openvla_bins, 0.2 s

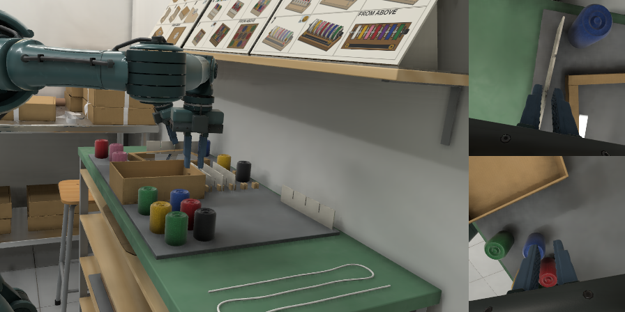R -92 14 994, -9 97 24, 96 2 29, 20. L -214 -57 1557, 22 91 34, 38 24 -89, 15. Base. Camera 369, 9 -97 -22

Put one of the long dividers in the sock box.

128 128 128 128 128 128 45 127 140 130 128 128 128 34 128 128 128
